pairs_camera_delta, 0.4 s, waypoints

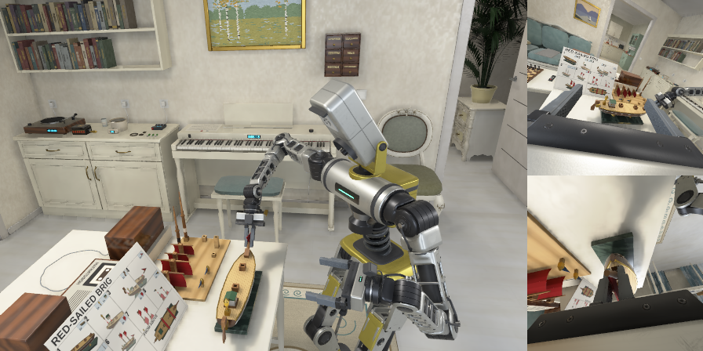R -58 270 1438, -7 98 -19, 99 4 -17, 11. L 136 258 919, -90 -7 42, 39 -51 76, 110. Base. Camera 1725, -4 -91 -42

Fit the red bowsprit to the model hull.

R: position x=-1 y=+2 z=-3 rotation rx=-0.4 ry=+0.1 rz=-0.1 grip=-11 | L: position x=+0 y=+0 z=+0 | base forward=+0 left=+0 turn_left=+0.0
